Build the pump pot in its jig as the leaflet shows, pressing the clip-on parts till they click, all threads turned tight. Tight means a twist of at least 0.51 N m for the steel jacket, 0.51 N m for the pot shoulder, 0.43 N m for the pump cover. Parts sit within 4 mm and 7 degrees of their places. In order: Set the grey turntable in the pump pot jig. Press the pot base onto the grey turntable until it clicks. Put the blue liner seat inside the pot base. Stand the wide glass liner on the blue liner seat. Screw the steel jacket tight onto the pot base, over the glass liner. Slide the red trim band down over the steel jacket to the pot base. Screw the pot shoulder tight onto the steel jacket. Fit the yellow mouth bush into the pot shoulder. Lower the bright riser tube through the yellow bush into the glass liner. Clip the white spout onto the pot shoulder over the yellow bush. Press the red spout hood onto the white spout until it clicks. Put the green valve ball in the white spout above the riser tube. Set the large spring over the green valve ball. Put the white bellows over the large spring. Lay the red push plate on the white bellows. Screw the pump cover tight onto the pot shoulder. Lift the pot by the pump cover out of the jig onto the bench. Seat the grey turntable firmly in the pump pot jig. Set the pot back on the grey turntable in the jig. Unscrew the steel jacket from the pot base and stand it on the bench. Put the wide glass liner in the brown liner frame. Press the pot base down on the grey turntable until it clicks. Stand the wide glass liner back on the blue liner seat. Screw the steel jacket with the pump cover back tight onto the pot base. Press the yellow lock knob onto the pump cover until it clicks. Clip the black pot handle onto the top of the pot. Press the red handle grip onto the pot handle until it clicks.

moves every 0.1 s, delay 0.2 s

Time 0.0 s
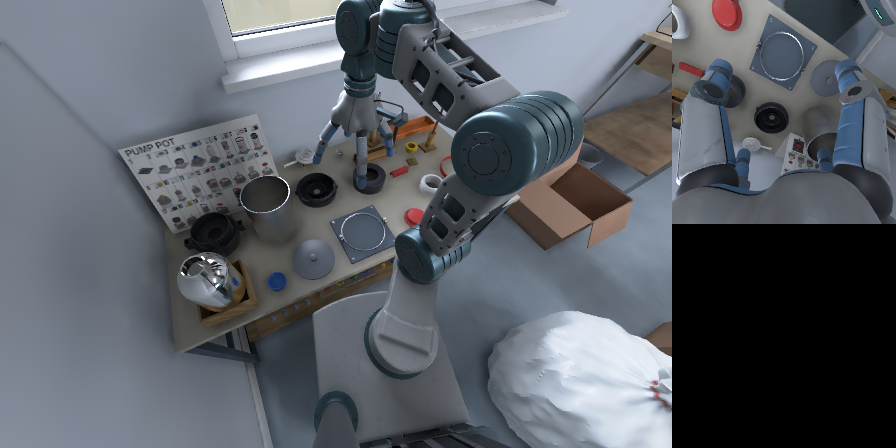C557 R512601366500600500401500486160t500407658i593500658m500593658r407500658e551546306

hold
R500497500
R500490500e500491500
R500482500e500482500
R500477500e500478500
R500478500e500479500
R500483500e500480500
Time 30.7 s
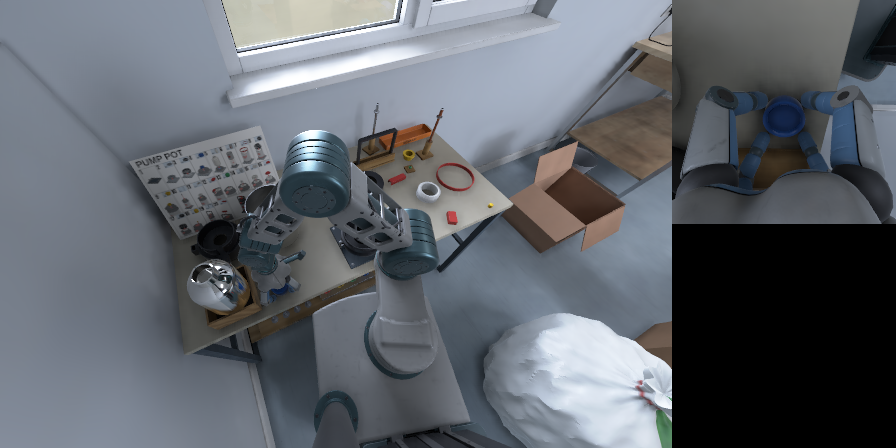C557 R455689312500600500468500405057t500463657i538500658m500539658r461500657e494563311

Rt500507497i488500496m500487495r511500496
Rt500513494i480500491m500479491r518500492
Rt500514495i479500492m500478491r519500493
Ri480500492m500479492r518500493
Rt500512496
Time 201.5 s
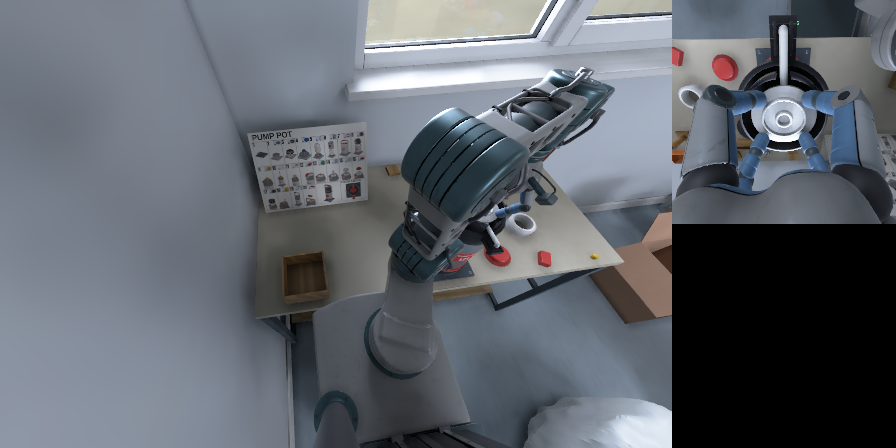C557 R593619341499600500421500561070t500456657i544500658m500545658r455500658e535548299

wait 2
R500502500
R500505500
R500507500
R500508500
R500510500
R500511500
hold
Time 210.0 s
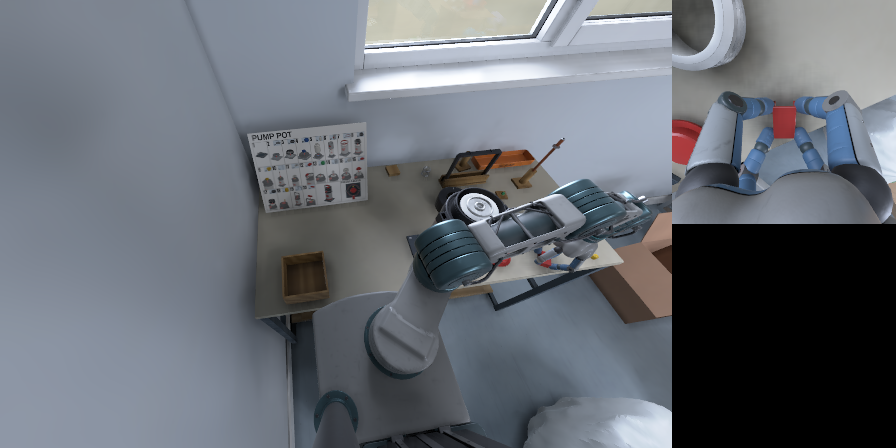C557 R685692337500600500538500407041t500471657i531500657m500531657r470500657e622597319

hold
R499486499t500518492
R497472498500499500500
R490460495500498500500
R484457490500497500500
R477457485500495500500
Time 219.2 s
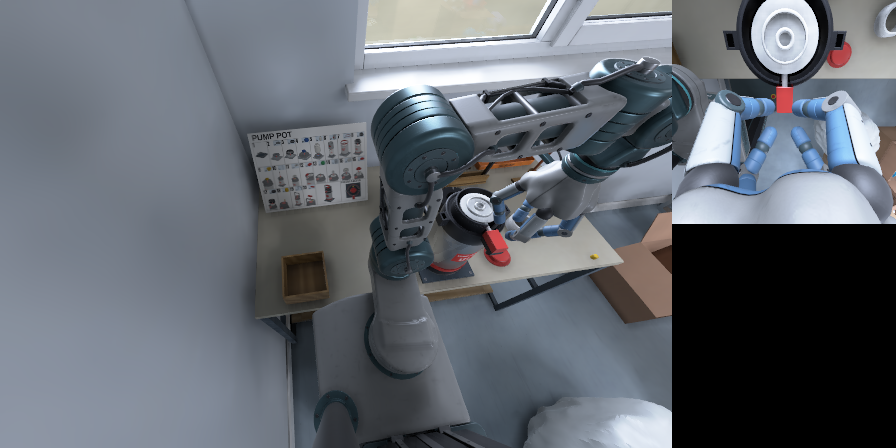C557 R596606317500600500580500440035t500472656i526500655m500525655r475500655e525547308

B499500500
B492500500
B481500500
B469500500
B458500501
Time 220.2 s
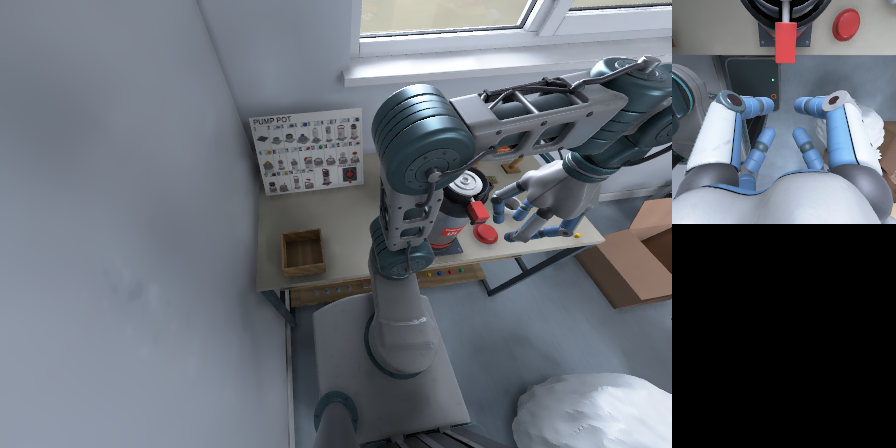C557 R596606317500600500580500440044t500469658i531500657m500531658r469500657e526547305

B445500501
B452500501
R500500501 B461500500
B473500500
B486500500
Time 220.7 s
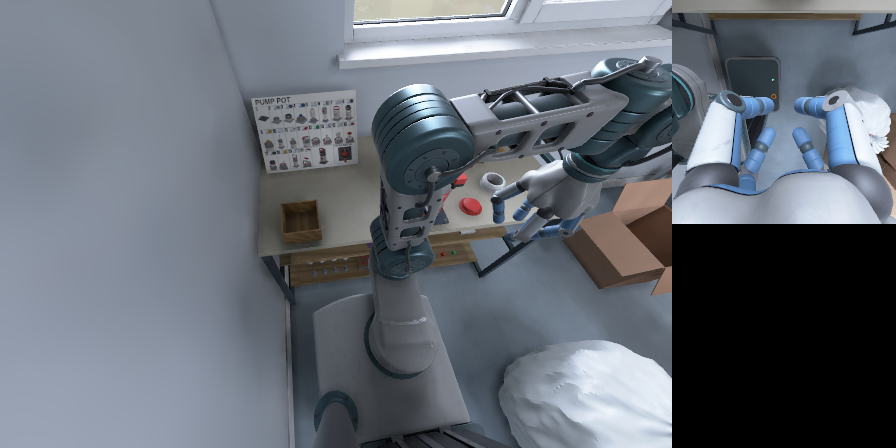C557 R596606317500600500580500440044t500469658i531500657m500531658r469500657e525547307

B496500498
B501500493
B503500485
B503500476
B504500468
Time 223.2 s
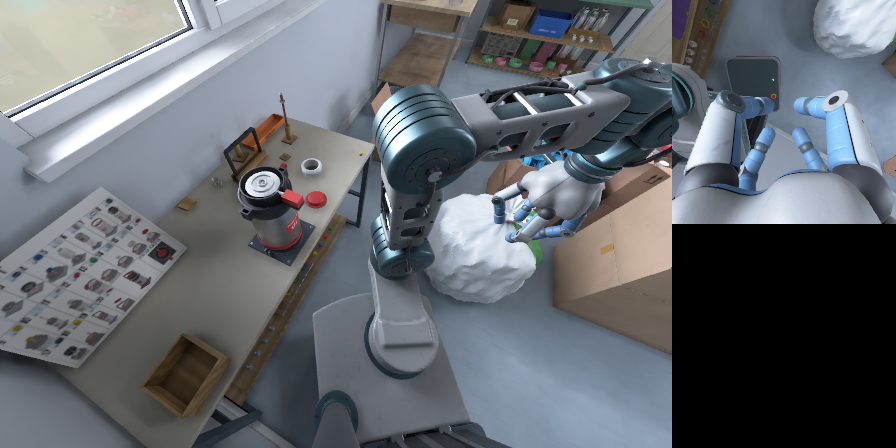C557 R597606316500600500580500440044t500469658i531500657m500531658r469500657e527547309

B507499448
R500500500 B506499455
B505499462
B504499469
B504499476
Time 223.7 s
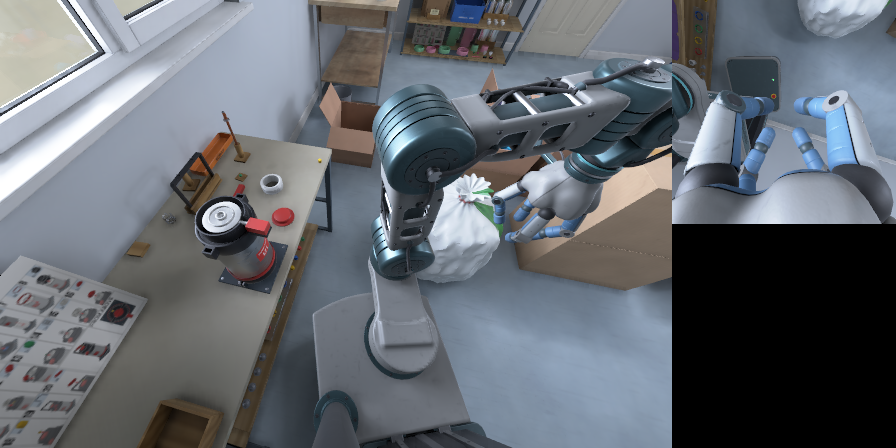C557 R597606316500600500580500440044t500469658i531500657m500531658r469500657e526547308

B503500483
R499500501 B501500491
B502500498
B510500500
B522500500
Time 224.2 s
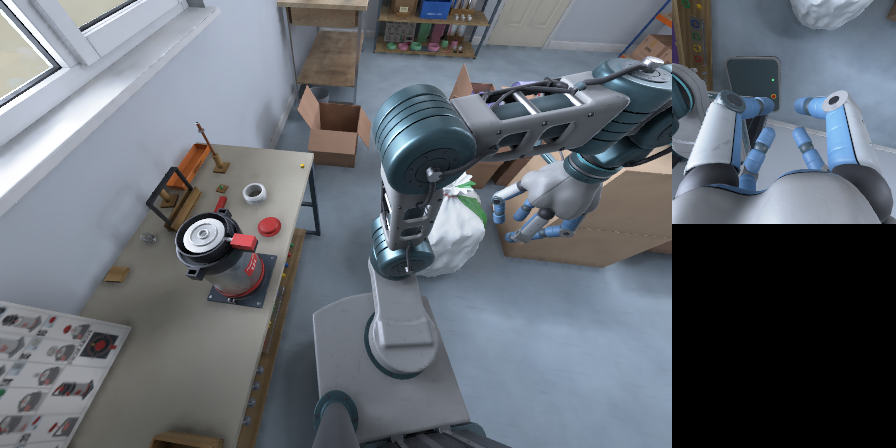C557 R596606317500600500580500440044t500469658i531500657m500531658r469500657e525547308

B533500502
B543500504
B551500503
B557500502
B562500502
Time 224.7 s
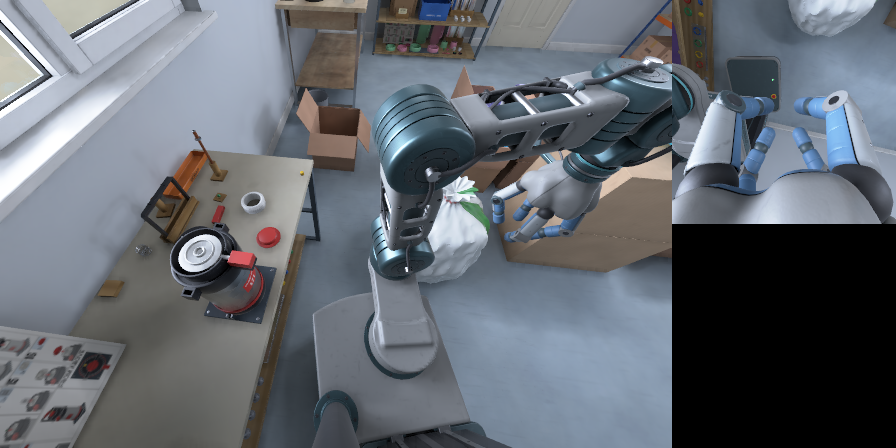C557 R596606317500600500580500440044t500469658i531500657m500531658r469500657e525547312

B564500501
B564500501
B562500501
B557500501
B551500500
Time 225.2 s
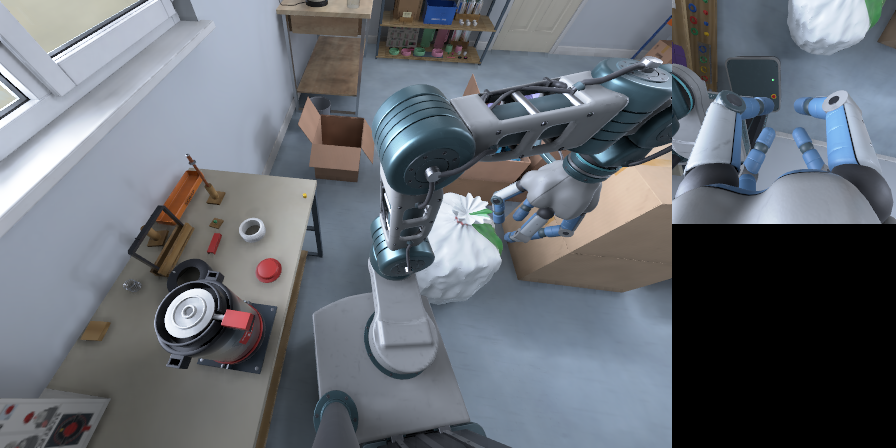C557 R596606317500600500580500440044t500469658i531500657m500531658r469500657e525547311

B543500500
B533500500
B522500500
B511500500
B503500503
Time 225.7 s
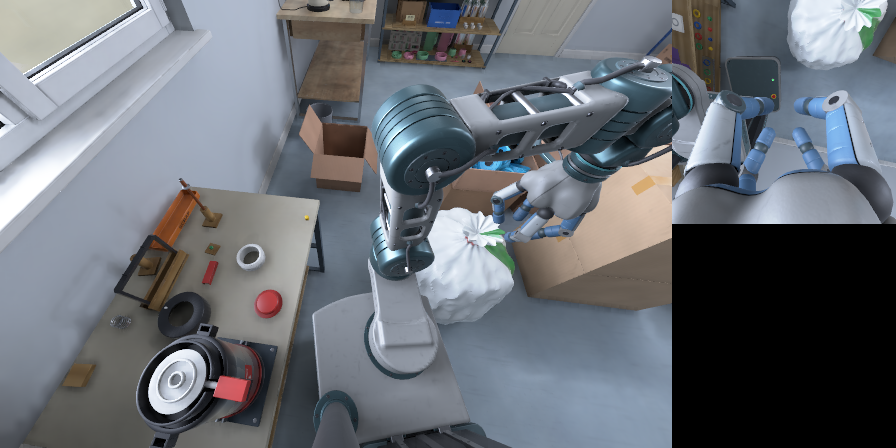C557 R596606317500600500580500440044t500469658i531500657m500531658r469500657e525547308

B501500510
B502500521
B504500532
B506500543
B507500552
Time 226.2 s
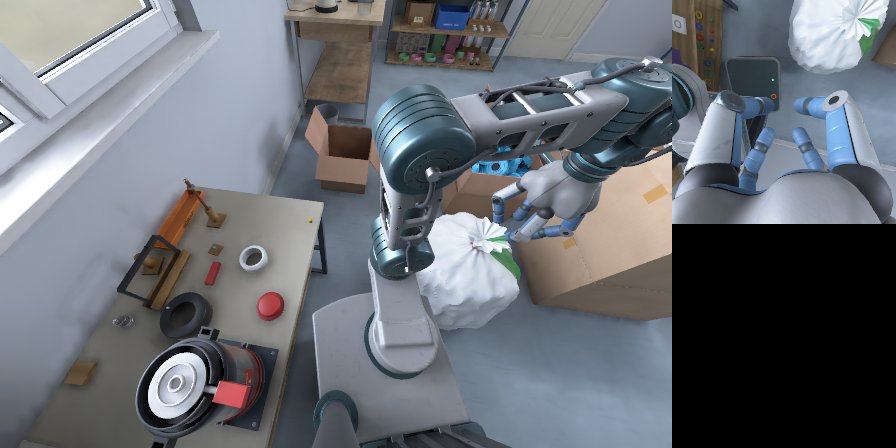C557 R596606317500600500580500440044t500469658i531500657m500531658r469500657e524547308

R499500501 B508501560
B509501567
B510501572
B511501575
B511501578
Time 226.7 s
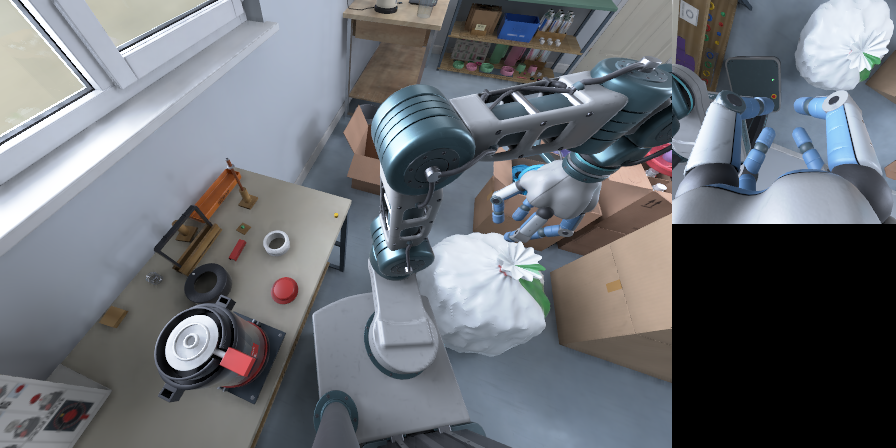C557 R596606317500600500580500440044t500469658i531500657m500531658r469500657e523547308

B511501579
B511501578
B510501575
B510501572
B509501566
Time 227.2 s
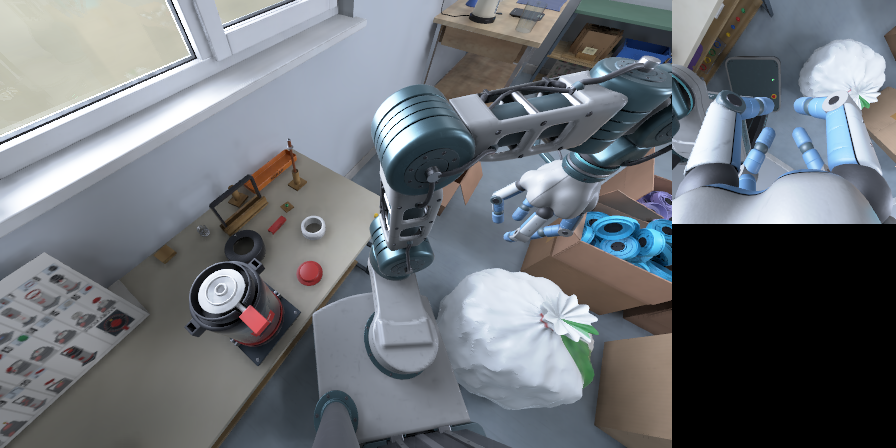C557 R596606317500600500580500440044t500469658i531500657m500531658r469500657e523547308

B508501559
B507501551
B506501542
B505501532
B503500522
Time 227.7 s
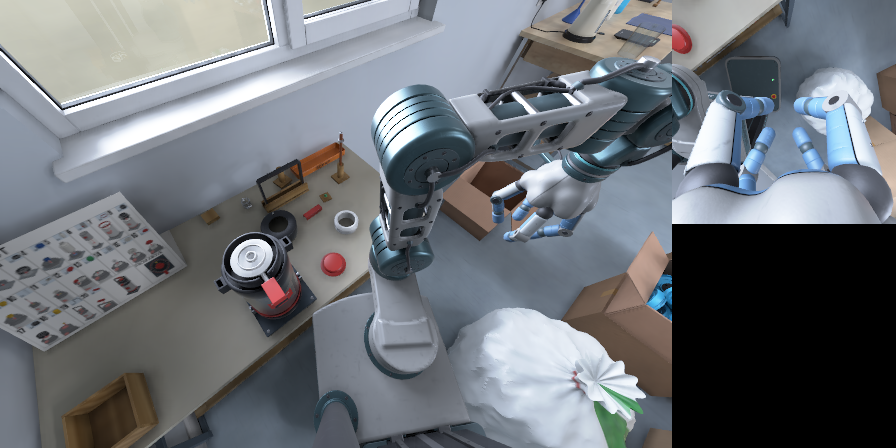C557 R596606317500600500580500440044t500469658i531500657m500531658r469500657e524547308

R501500499 B502500512
hold
hold
hold
hold
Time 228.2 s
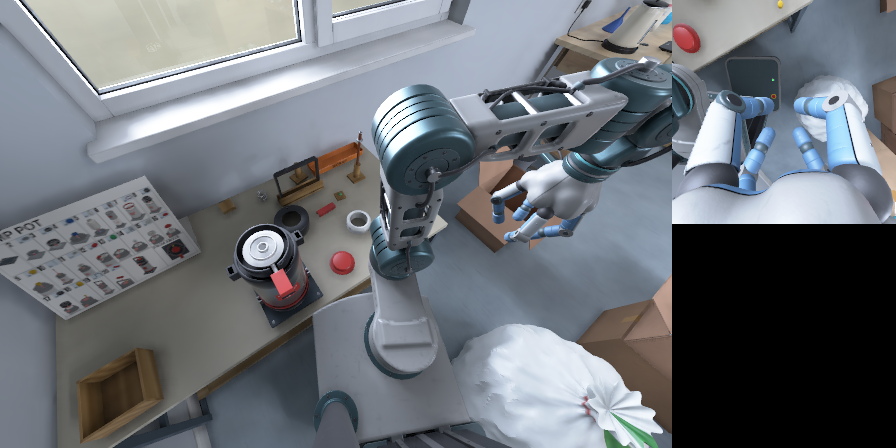C557 R596606317500600500580500440044t500469658i531500657m500531658r469500657e525547308

hold
R492506509t500505500i495500500m500495500r505500500
R482513518
R473519527500498500500t500505500i495500500m500495500r505500500
R468522532500497500500t500502499i497500499m500497499r503500499
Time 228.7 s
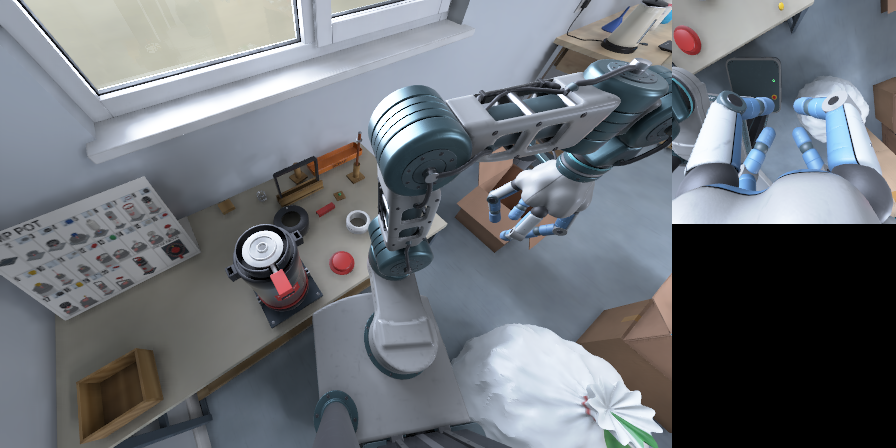C557 R593609320500600500580500440037t500472658i529500657m500528658r472500657e522547307

R466524534500497500500t500508497i488500495m500488495r512500495
R465525535501496500500t500504499i494500498m500493498r506500498
R465525536501495500500t500510496i485500493m500484493r515500493
R465525536501495500500t500497501i505500502m500505502r495500502
R465525536501495500500t500496502i506500503m500507503r494500503
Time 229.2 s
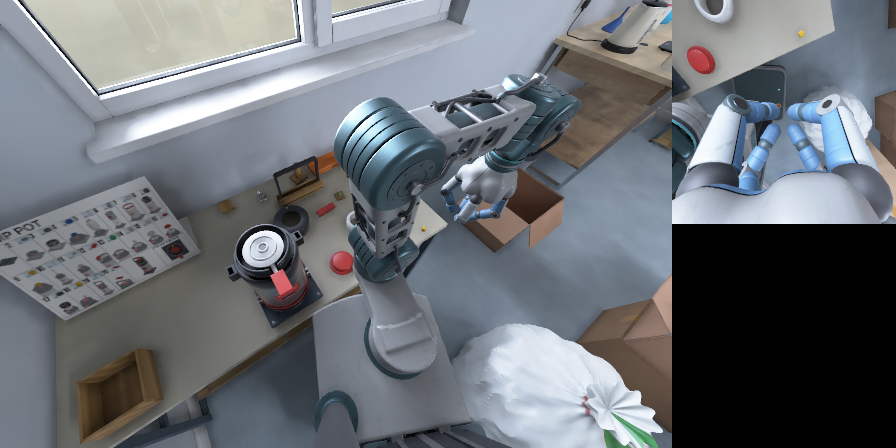C557 R575622339500600499584500445019t500479655i519500654m500518654r482500654e515547301

R465526536501495500500
R465526536501495500500
R465526536501494500500
R465525536501494500500
R465525536501495500500
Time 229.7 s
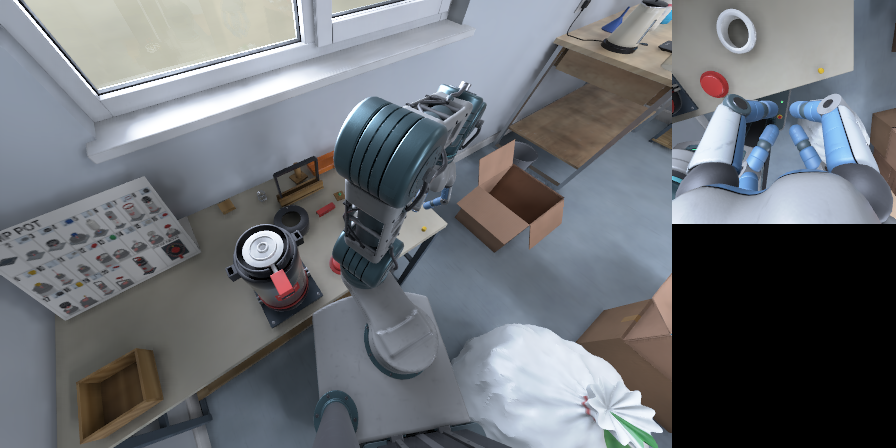C557 R556636358500600499589499454030t500476657i524500657m500524657r476500657e516546304

R466526536501495501500
R466527536501495501500
R466527536502495500500
R465526537502495500500
R465526537501495500500
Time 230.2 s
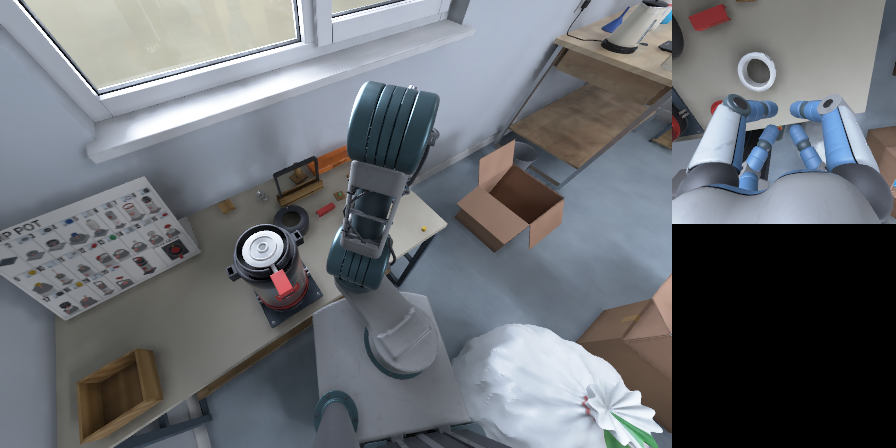C557 R537651377500600499593499462030t500476657i524500657m500524657r476500657e518548319

R466527536501495501500
R466528536501495501500
R467528536501495500500
R468528535501495500500
R469527534502496501500
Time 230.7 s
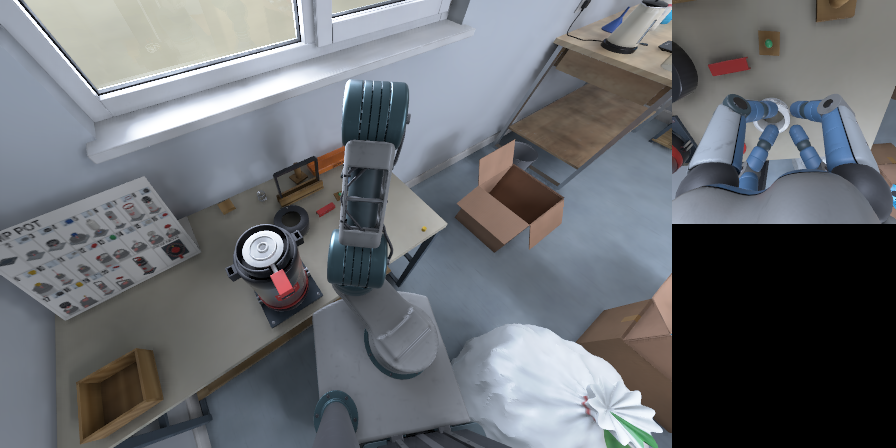C557 R519665396500600499596499471030t500476657i524500657m500524657r476500657e514558339

R473526529502497501500
R479524524
R487521517
R494517510
R499510504
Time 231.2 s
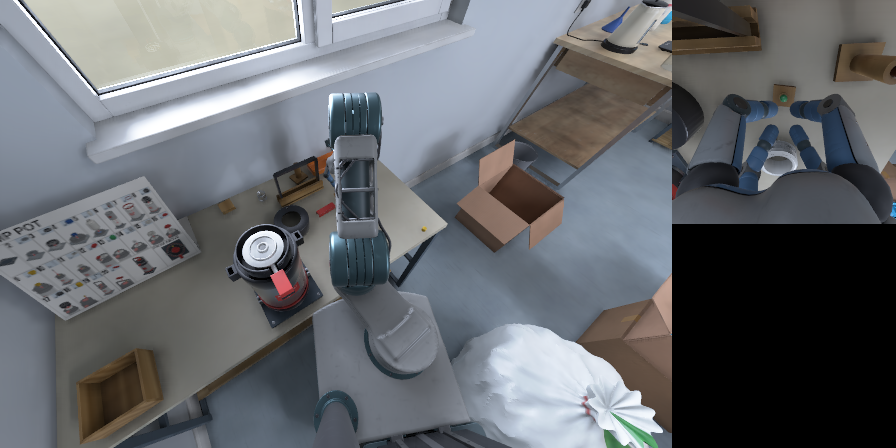C557 R505679410500600499597500475030t500476657i524500657m500524657r476500657e509570352

hold
hold
hold
R501510499
R502520498
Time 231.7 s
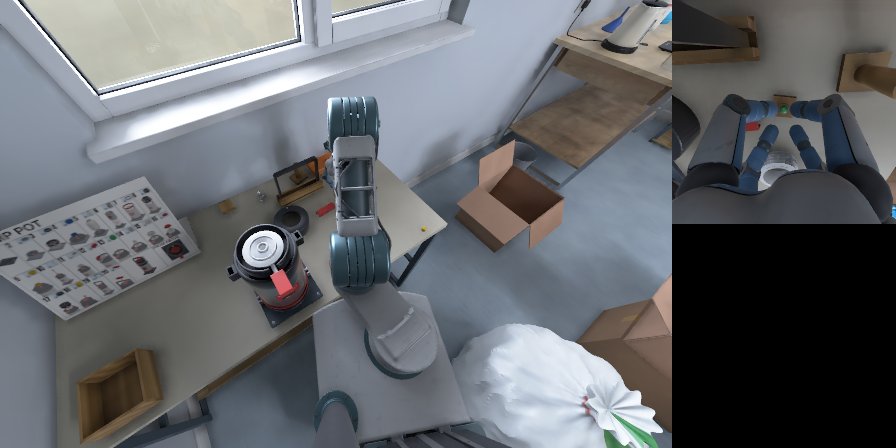C557 R505681411500600500597500475030t500476657i524500657m500524657r476500657e509572354

R502522498
R501517499
R500509500
R500503500
hold
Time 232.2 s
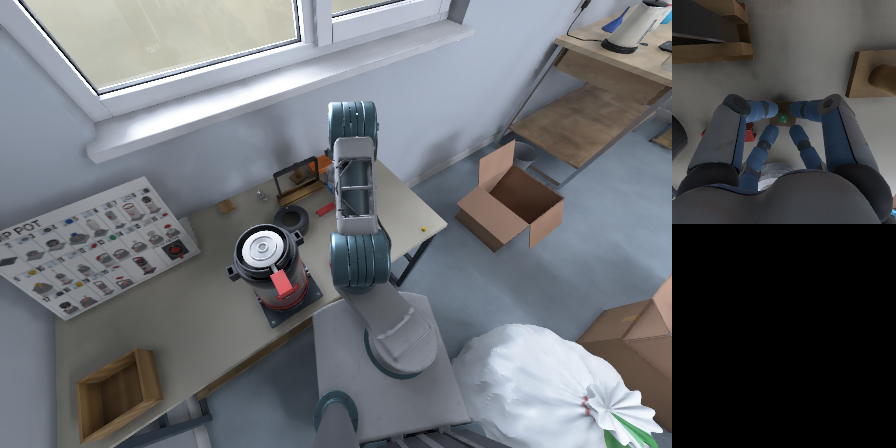C557 R505690410500600500597500475030t500476657i524500657m500524657r476500657e509576357

hold
Rt500505500i496500500m500496500r504500500
hold
Rt500505500i496500500m500496500r504500500
Rt500505500i496500500m500495500r504500500
Rt500505500i496500500r504500500
Rt500505500i496500500m500495500r504500500
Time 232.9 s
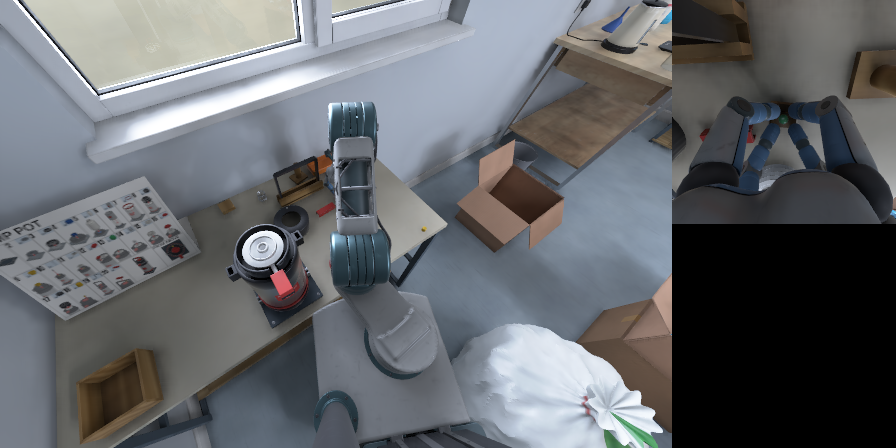C557 R505690410500600500597500475021t500481657i521500657m500521657r480500657e509576357

Rt500505500i496500500m500495500r504500500
Rt500505500i496500500m500495500r504500500
Rt500501500i496500500m500498500r504500500
Ri496500500m500500499r502500500
Ri495500500m500501499r499500500
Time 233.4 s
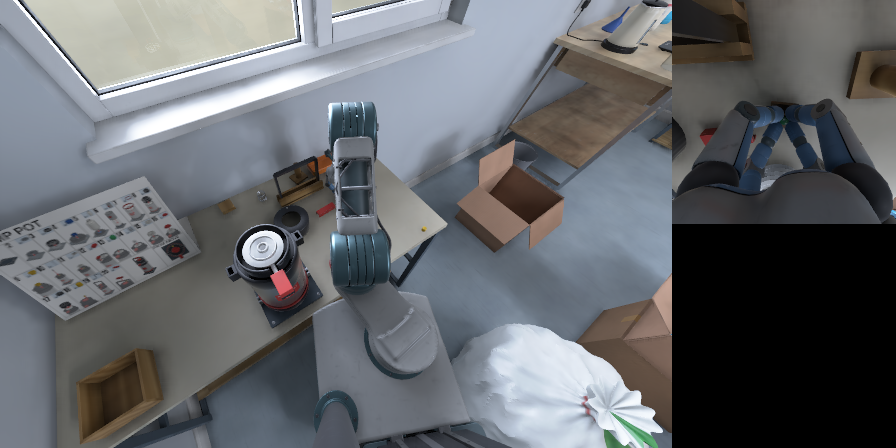C557 R505690410500600500597500475010t500487658i515500657m500516658r485500657e509576357

Rt500505498i497500498m500495498r504500498
Rt500508497i493500496m500490496r509500496
Rt500506498i496500497m500491497r509500496
Rm500493497
hold
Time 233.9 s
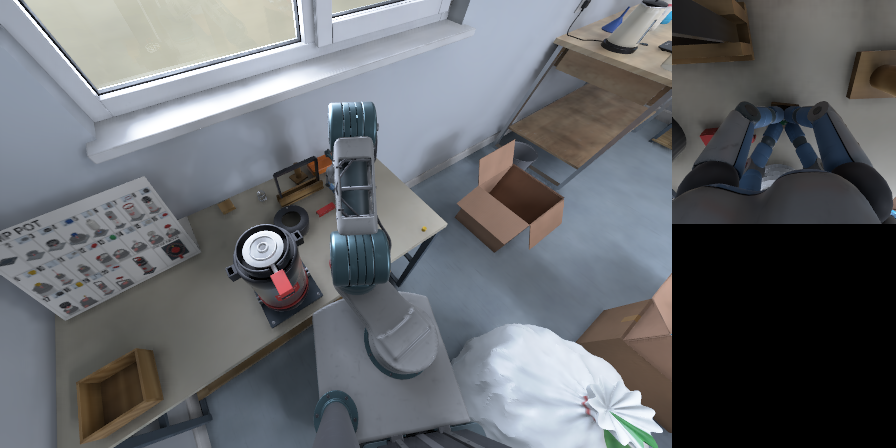C557 R505690410500600500597500475008t500488658i512500657m500515657r485500658e509576357

Rt500505497i496500497
Rm500492496
hold
R500494499r508500496
R499482496i496500498
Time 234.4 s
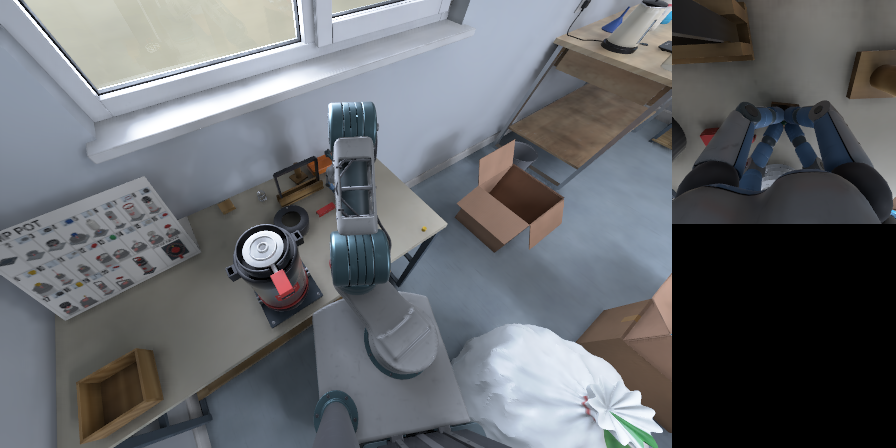C557 R505690410500600500597500475008t500488657i512500656m500514657r485500658e509576357

R498471488500499500500m499491496r509500496
R497465477500497500500m499491496
R496464468499495500500t500506497i495500498m499491495r509500495
R495465463499493499500i494500498m499490495r510500495
R495467461499491499500m499490495
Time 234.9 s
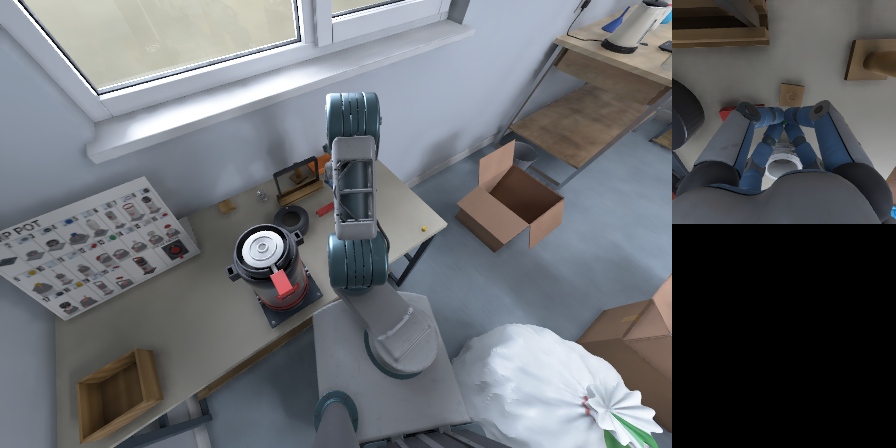C557 R504675401500600501598501479007t500488657i512500656m500514657r486500658e508564345

R495469460499490500500m499490495
R495469460499489500500m499490495e494479455
R494469459499489500500t500505498i494500497m500493497r506500497
R492469459499490500500
R494476468499492500500t500503501i498500501m500498501r502500501
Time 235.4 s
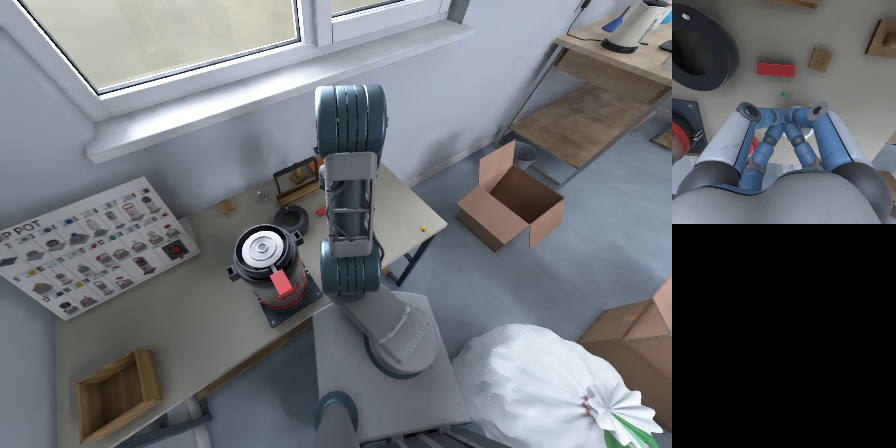C557 R501658380500600501600500497003t500490657i511500656m500511656r489500656e505551321

R497488484m500498501
Rt500505500i497500501m500497501r503500501
Ri494500500m500495500r506500500
Rt500503498i495500499r505500499
Rt500507497i493500497m500493497r507500497
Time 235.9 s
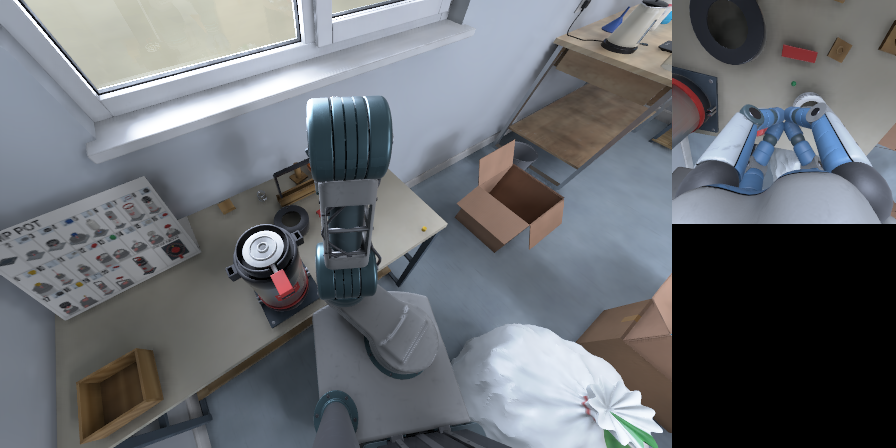C557 R499652371500600501600500504003t500490659i512500659m500512659r488500659e504548310

R501510502500495500500t500504497i496500496m500496496r504500496
R502523505501489499500t500495499i504500498m500504498r496500498
R503536508501480498500t500487499i511500499m500512499r489500499
R504545509501470497500t500486499i513500499m500513499r488500499
R504547509501467497500i510500500m500510500
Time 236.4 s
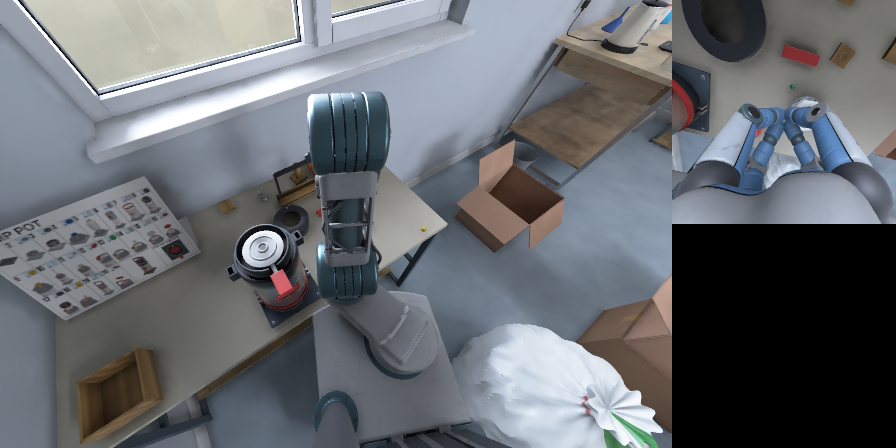C557 R500661374501600501598499521010t500485658i514500658m500515658r485500658e504550318

R504542508501470497500
R503533506501478498500t500499500
R502525505501486499500
R502516504501493499500
hold
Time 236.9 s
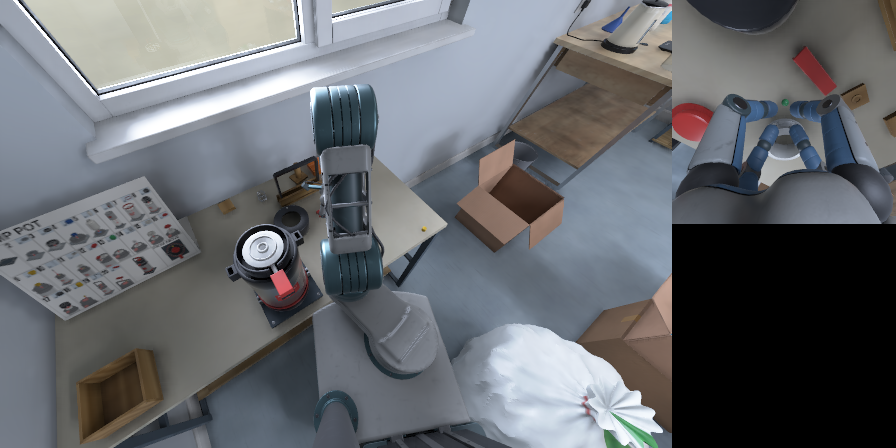C557 R502681377505600503578495562030t500475658i524500658m500524658r476500657e503557334

hold
hold
R500511500498500503500t500503500i497500500m500497500r502500500
R501521500497500505500t500502499i496500499m500496499r503500499
R501522500497500504500t500505498i491500497m500492497r508500497
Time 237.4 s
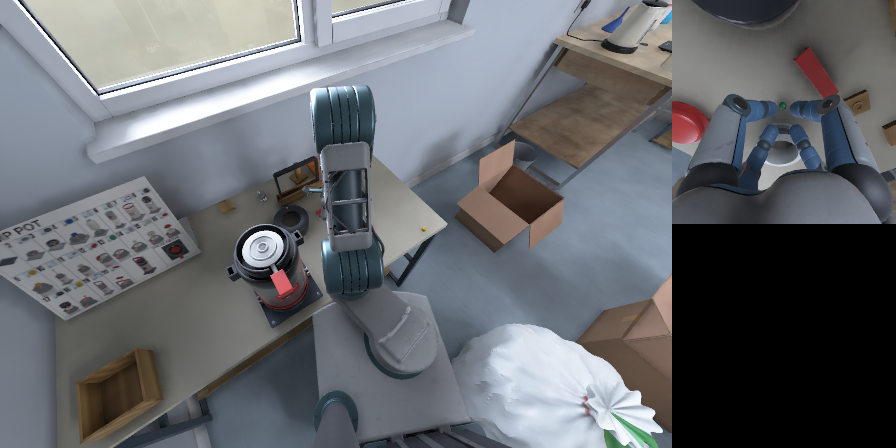C557 R502685378504600502577496564029t500476658i524500658m500524658r476500657e504559338

R500517500499500502500t500502499i498500499m500498499r502500499
R499510499t500504499i495500498m500495498r505500498
Rt500499501i501500501m500501501r498500501
R501500500t500501499i496500498m500496498r503500499
Rt500497501i503500502m500503502r496500502
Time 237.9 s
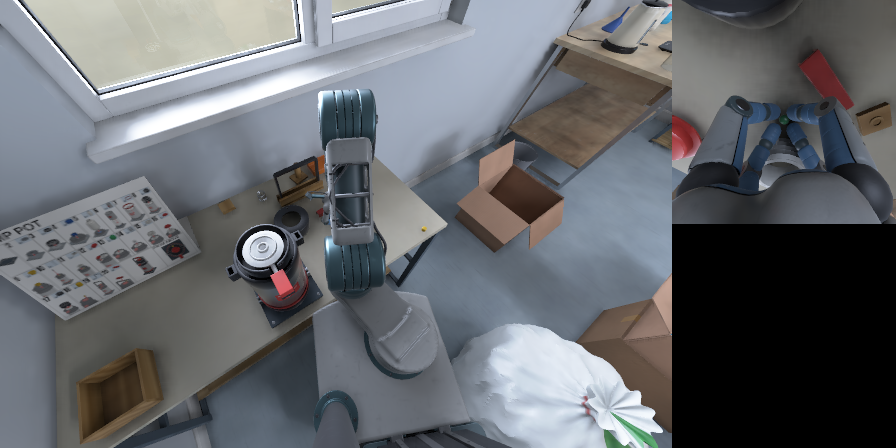C557 R502692378500600500577500564018t500481656i518500656m500518656r481500655e505564344

Rt500501500i498500500m500498500r501500500
Rt500502502i499500502m500499502r501500502
Rt500503501i497500501
Rt500504501i497500501m500497501r502500501
Rt500505500i496500500m500496500r504500500
Rt500505500i495500500m500495500r505500500
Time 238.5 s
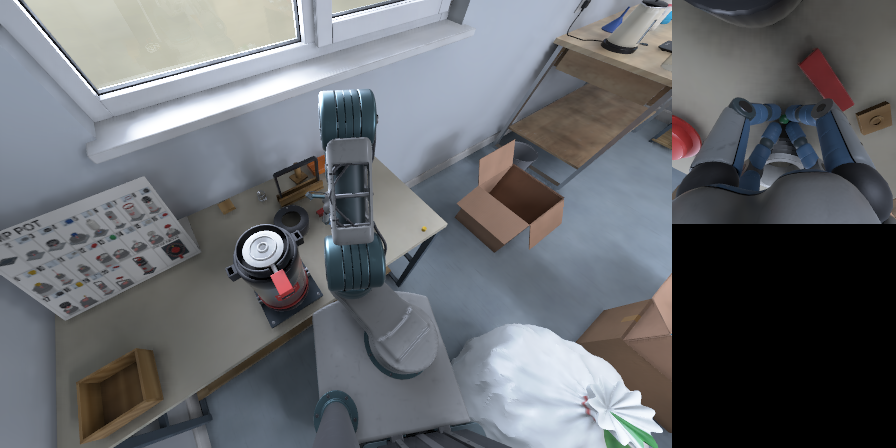C557 R502692378500600500577500564015t500482658i516500657m500517657r482500657e505563344

Rt500506500i495500500m500495500
Rt500502499i499500499m500499499r501500499
Rt500504497i494500496m500494496r505500496
Rt500506496i491500494m500490494r509500495
hold
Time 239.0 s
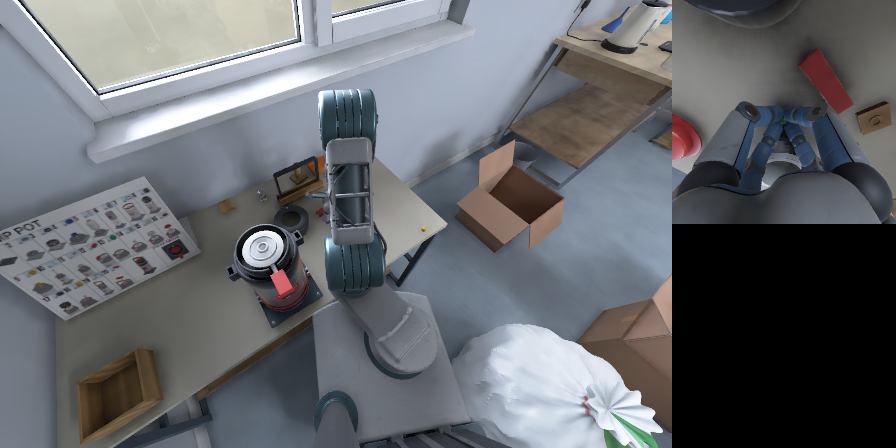C557 R502692378500600500577500564010t500486658i513500658m500514658r484500657e505563344

Ri492500496m500491496
hold
hold
R498487498
R495474495
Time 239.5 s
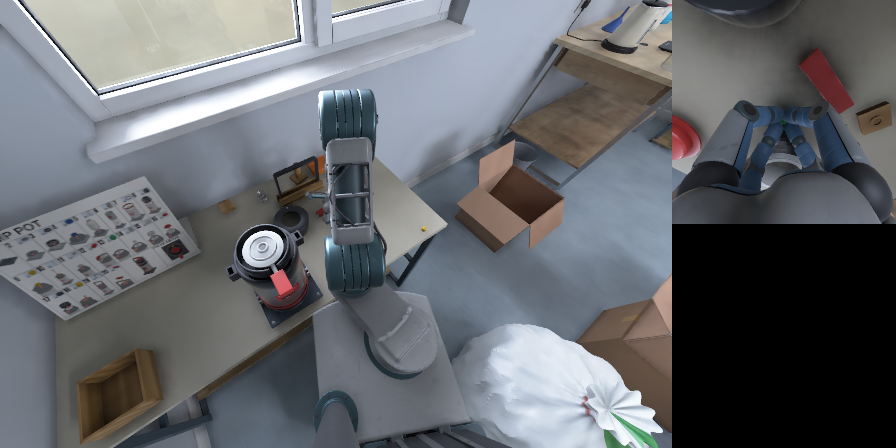C557 R502692378500600500577500564008t500486657i512500657m500513657r485500657e505563344

R490463489
R486457486
R488452488
R492450491
R495448495
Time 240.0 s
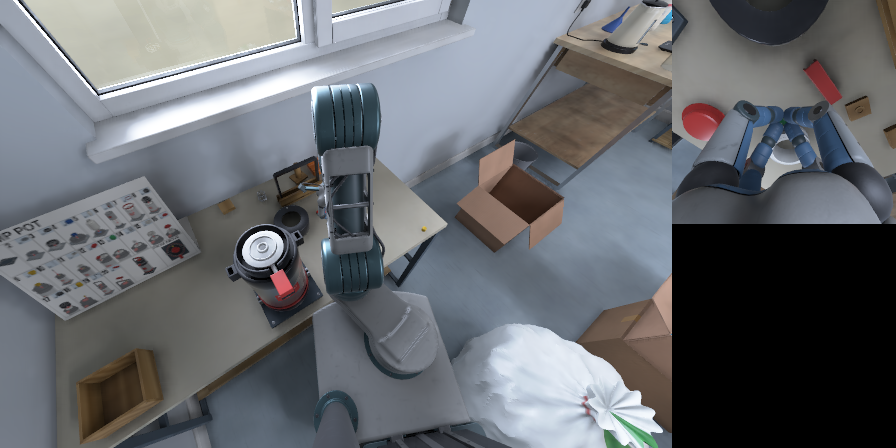C557 R497672373500600501577500564008t500486657i512500657m500513657r485500657e504552326

R497447497
R496448495
R494449492
R490451485
R487454479
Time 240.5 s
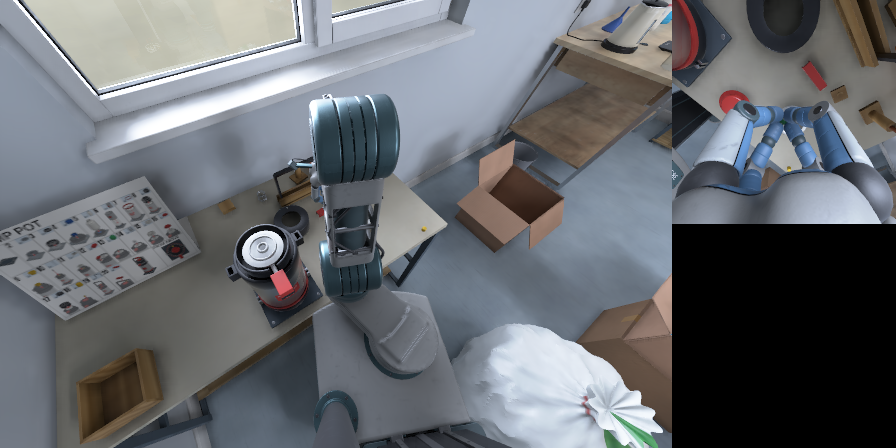C557 R495644369500600501577500564008t500486657i512500657m500513657r485500657e506546305

R483459473
R480464468e496501464
R477469464
R475473461
R474478460
